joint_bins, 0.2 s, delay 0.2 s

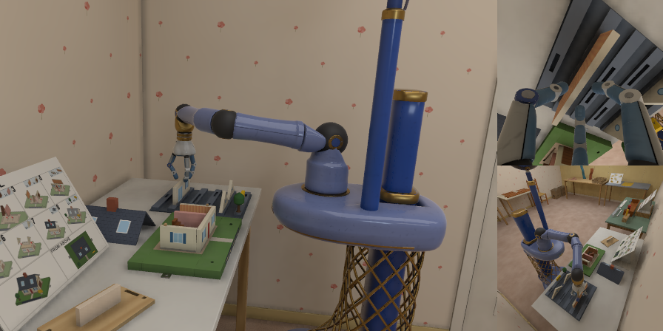R joints 164 -83 94 73 83 88 123, 603 -189 85, 1 1 -100, -100 -1 -1, 42, tips 0 -29 147, 25 15 147, -25 14 147. Torso joints 561. Base. Camera 157 1310 522, 12 -96 -24, -99 -14 5

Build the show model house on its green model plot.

128 129 135 129 124 122 128 48 128 131 128 126 127 128 130 126 128 129 128 128 128
